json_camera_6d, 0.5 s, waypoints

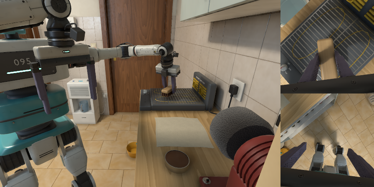R -208 25 471, 1 93 37, -72 26 -64, 128. L 180 -21 932, 20 79 58, 79 22 -57, 44. Camera 408, -1 -93 -37
{"right": {"position": [-0.208, 0.025, 0.471], "rotation": [0.690, 0.262, -0.675, -0.724, 0.260, -0.639], "gripper": 0.128}, "left": {"position": [0.180, -0.021, 0.932], "rotation": [0.577, -0.570, 0.585, 0.793, 0.220, -0.568], "gripper": 0.044}}

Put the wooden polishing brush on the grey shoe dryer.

{"right": {"position": [-0.208, 0.025, 0.471], "rotation": [0.690, 0.261, -0.675, -0.723, 0.260, -0.640], "gripper": 0.128}, "left": {"position": [0.180, -0.002, 0.942], "rotation": [0.576, -0.570, 0.586, 0.793, 0.217, -0.569], "gripper": 0.075}}
